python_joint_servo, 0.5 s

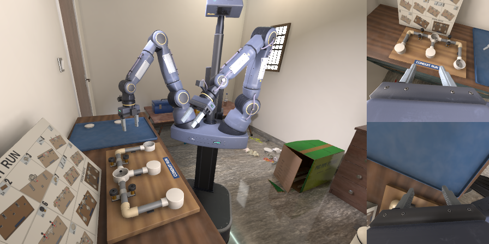R joints 43 3 0 123 -22 42 -96, 257 -428 102, 0 0 -100, -92 38 0, 73. L joints -67 20 -26 125 -34 8 30, 383 -76 222, 51 -47 -72, -67 -74 1, 60. Torso joints 533. Base. Camera 1032 40 478, -91 -19 -36, -22 97 4
right.servo_j([0.757, 0.047, 0.000, 2.150, -0.377, 0.734, -1.681])
right.gripper.move(0.073)
left.servo_j([-1.178, 0.348, -0.454, 2.177, -0.588, 0.133, 0.515])
left.gripper.move(0.060)
torso.move(0.533)
base.move(0.000, 0.000, 0.000)

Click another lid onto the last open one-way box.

right.servo_j([0.983, 0.049, -0.207, 2.021, -0.178, 0.755, -2.056])
left.servo_j([-1.179, 0.348, -0.455, 2.178, -0.588, 0.132, 0.516])
